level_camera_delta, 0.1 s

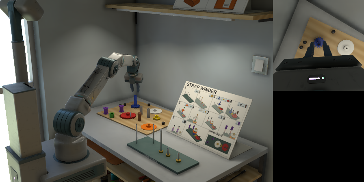R -13 667 2123, 10 94 32, 95 0 -30, 28. Base. Camera 793, 0 30 95, 100 1 0

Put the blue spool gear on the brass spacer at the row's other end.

R500503500500500500500 B500500500
